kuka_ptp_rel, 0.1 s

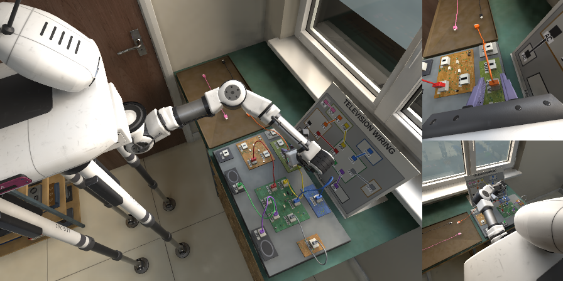R joints 0 103 119 71 -95 -109 26, 772 -166 79, -1 70 -71, 100 0 -1, 33. Torso joints 595. Base. Camera 377 -591 1006, 11 54 -83, 93 -36 -11

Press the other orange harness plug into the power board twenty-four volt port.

PTP_REL {A1 -1.26, A2 1.46, A3 -0.47, A4 1.58, A5 -0.60, A6 -0.35, A7 0.16}
